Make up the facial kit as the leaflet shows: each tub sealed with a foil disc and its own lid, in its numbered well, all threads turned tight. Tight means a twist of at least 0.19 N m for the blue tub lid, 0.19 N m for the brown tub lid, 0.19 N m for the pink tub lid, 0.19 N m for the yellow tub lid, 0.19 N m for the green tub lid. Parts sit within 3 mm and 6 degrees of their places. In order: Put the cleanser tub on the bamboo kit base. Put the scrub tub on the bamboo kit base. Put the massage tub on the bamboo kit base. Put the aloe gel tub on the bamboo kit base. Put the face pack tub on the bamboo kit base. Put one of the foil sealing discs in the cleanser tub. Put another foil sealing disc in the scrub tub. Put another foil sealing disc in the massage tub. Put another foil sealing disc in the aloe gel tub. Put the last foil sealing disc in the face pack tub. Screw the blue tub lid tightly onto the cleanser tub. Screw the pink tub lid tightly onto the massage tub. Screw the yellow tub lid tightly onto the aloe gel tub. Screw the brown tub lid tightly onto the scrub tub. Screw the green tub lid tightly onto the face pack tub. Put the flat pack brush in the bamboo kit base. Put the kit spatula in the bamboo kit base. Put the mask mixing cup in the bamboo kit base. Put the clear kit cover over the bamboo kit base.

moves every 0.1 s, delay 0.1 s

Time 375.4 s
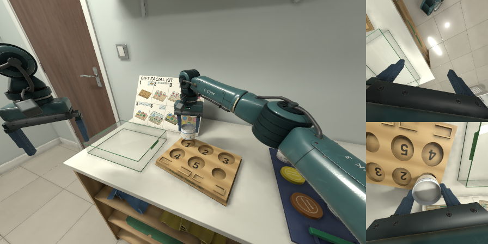C529 R505578368500600500402500518064e550534310 L412559321500600500413500450110e373517258

R500501501
R501510502
R501520503
R501523503
R500520503
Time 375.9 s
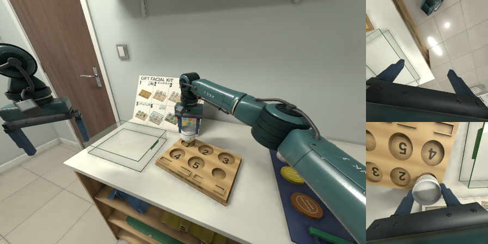C529 R505582369500600500402500518064e550536310 L412559321500600500413500450110e373517258

R500513502
R500509501
R500508500
R500509500
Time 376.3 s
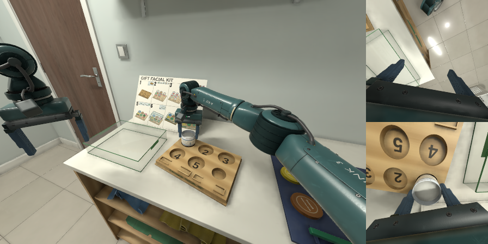C529 R505589370500600500402500518064e549539310 L412559321500600500413500450110e373517258

R500510500
R500509500
R500506500
hold
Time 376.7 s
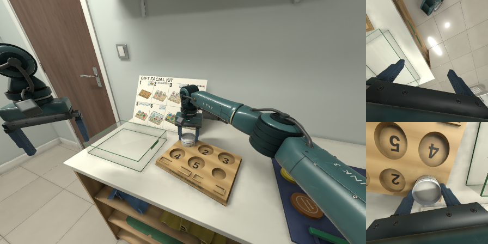C529 R505593370500600500402500518064e550542310 L412559321500600500413500450110e373517258

hold
R500501500500500500512
hold
hold
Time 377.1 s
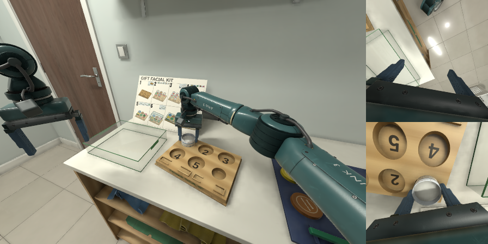C529 R505593370500600500402500518068e550542310 L412559321500600500413500450110e373517258

hold
R500493500
R500481500
R506473498500501500504
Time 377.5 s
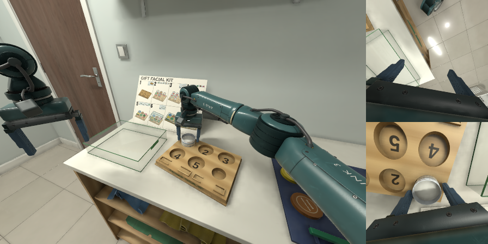C529 R505591370500600500402500518076e550541310 L412559321500600500413500450110e373517258

R517472494
R534477490501503500500
R549486485501505500500
R560494482502508500500
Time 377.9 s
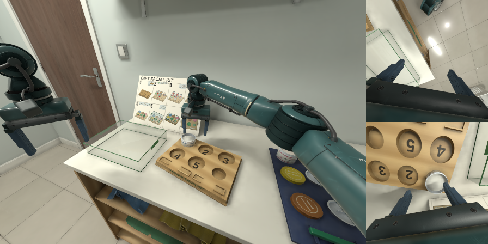C529 R514581367500600501402500521080e559536310 L412559321500600500413500450110e373517258

R563498481502510500500
R564499481501511499500
R565498480501512499500
R564499480501511499500
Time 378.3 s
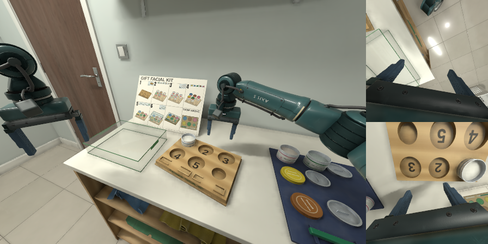C529 R540580359501600504406500534080e586537304 L412559321500600500413500450110e373517258

R564499481502511499500
R564499481502512499500
R564498481501512499500
R564498480501512499500
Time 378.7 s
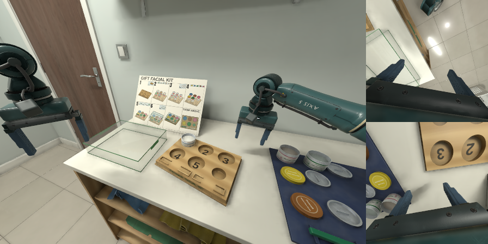C529 R567579351503600507413499550080e607539291 L412559321500600500413500450110e373517258

R563499480501511498500
R563499480501511498500
R563498481501511498500
R564498481502512498500
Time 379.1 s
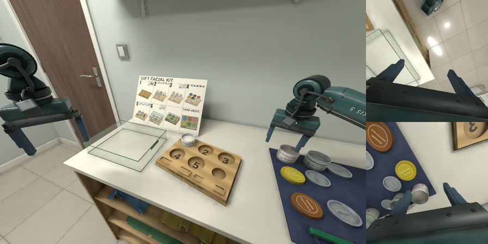C529 R594578343506600508422500563080e621540275 L412559321500600500413500450110e373517258

R564498481502512498500
R564498481501511498500
R563498480501511499500
R563499480501512498500
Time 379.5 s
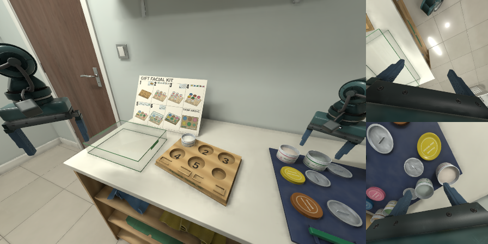C529 R620577335510599509434500575080e628541260 L412559321500600500413500450110e373517258

R564499480502512498500
R564498481501511498500
R564498480501511498500
R563498480501511498500
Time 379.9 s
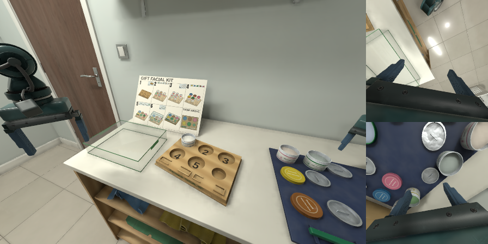C529 R647577326514599509447500585080e631542251 L412559321500600500413500450110e373517258

R563498480501512497500
R562498482501511497500
R560499482501509498500
R553501484501506498500e497493511
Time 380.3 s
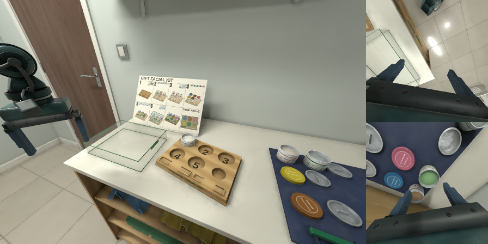C529 R673576318518598507462500592080e632542249 L412559321500600500413500450110e373517258

R544504487501504498500
R531508492
R517513497
R507511500
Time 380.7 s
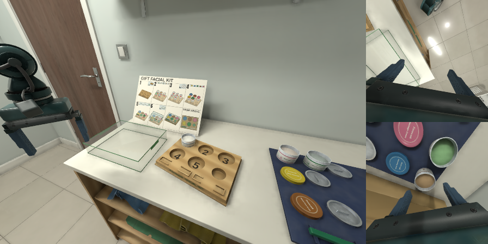C529 R690579312519598507466500594080e631540253 L412559321500600500413500450110e373517258

hold
hold
R499500501
hold
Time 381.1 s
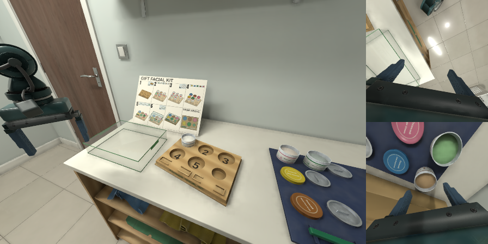C529 R691581312520598507466500594080e630540254 L412559321500600500413500450110e373517258

R500505500
R501514499
R501521499
R500522499
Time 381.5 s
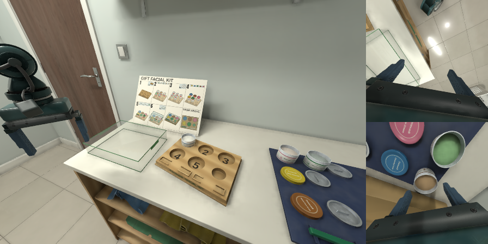C529 R691584312520598507466500594080e631541253 L412559321500600500413500450110e373517258

R500518499
R500514500
R500510501
hold
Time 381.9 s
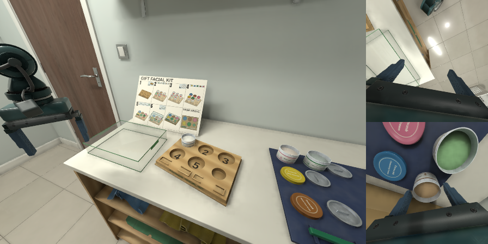C529 R691591312520598507466500594080e631543252 L412559321500600500413500450110e373517258

hold
hold
R500500500499500501477
hold
R500500500500500500500
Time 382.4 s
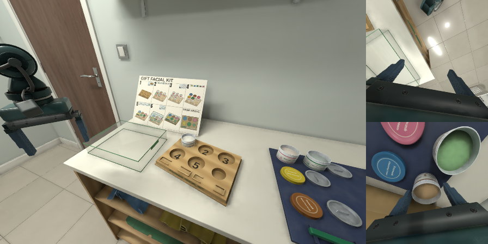C529 R691592312519598507466500594080e631543252 L412559321500600500413500450110e373517258

hold
hold
hold
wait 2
R499487500
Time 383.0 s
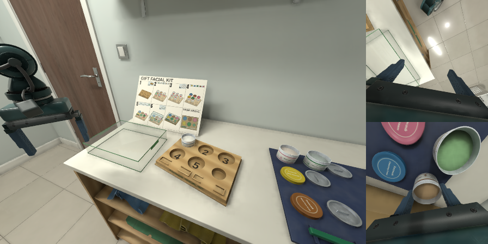C529 R691592312519598507466500594064e631543252 L412559321500600500413500450110e373517258

R497472501
R487461503500497500500
R475460507500494500500
R458471511500489499500
